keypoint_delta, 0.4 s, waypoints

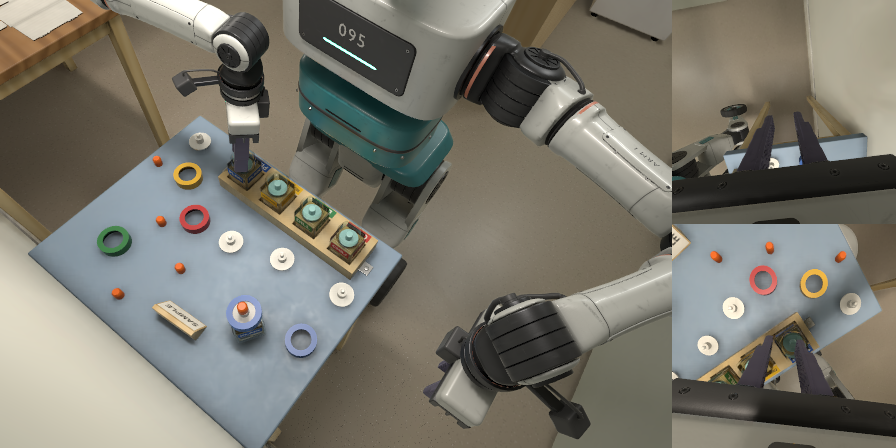R -125 673 491, -12 99 -2, -19 0 98, 36. L 204 620 82, 0 100 0, -60 0 -80, 32. Base. Camera 800, 8 88 46, 100 -9 0

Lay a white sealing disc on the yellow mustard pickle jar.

R478517402514502502514502502 L500500500 B500500500
